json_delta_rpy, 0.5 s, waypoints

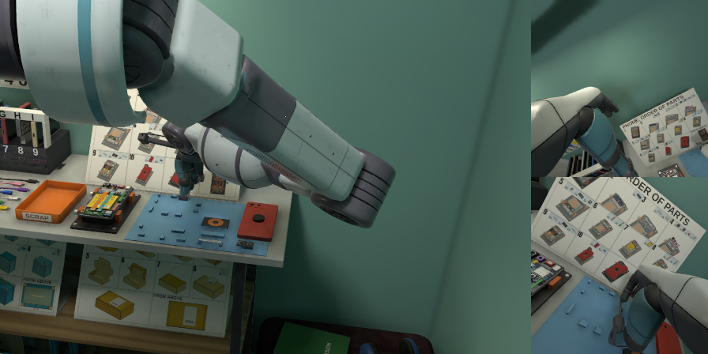R 656 -205 47, 0 -1 -100, 99 -11 1, 17, tips 25 31 134, 25 83 135, 9 55 81. L 726 -4 509, 0 0 -100, -100 0 0, 119, tips 22 14 152, 30 -130 154, 6 -130 154. Camera -634 -375 707, 91 -1 -42, 2 -100 7

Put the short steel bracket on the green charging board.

{"right": {"position": {"x": -45.2, "y": 102.4, "z": 2.8}, "rotation": {"roll": 0.2, "pitch": 0.2, "yaw": 45.1}, "grip": 0.02, "thumb": {"thumb_x": -0.1, "thumb_y": 2.9, "thumb_z": -1.1}, "index": {"index_x": 0.2, "index_y": -3.0, "index_z": -1.3}, "middle": {"middle_x": 0.0, "middle_y": -0.1, "middle_z": 0.0}}, "left": {"position": {"x": 0.1, "y": 0.3, "z": -0.4}}}
